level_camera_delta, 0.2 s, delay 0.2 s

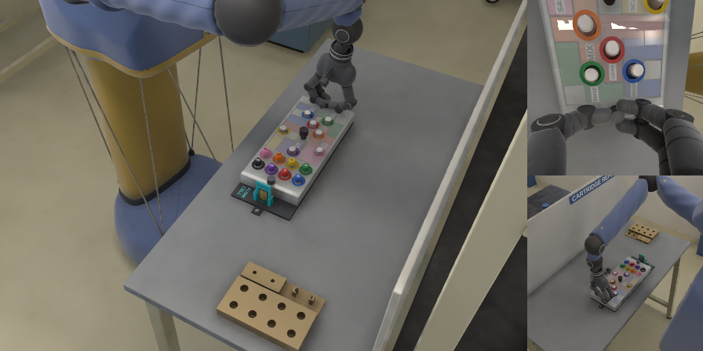R 188 1021 1206, -9 99 6, -81 -11 58, 4, tips 0 -15 156, 15 11 158, -15 12 158. Base. Camera 1916, 1 74 68, 100 -1 0

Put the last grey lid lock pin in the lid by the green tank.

R499514500500500500496t500515492i500488493m500486493 B500500500
